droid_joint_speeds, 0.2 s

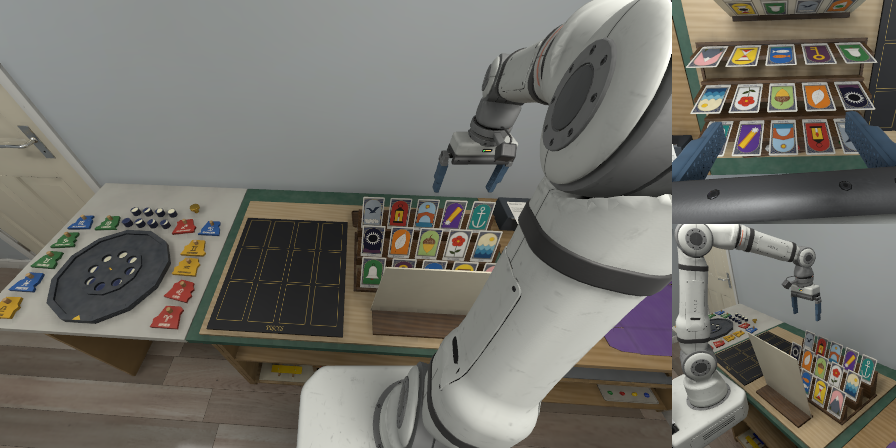R joints 18 7 107 0 67 -18, 478 -136 402, 0 0 -100, 0 100 0, 110. Torso joints 594. Base. Head 0 48. Camera 2 150 803, 67 0 -74, 0 -100 0

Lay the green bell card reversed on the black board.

[-0.04, -0.01, 0.00, 0.02, -0.06, 0.40, 0.00, 0.000, 0.000, 0.000, 0.00, 0.00, 0.00]
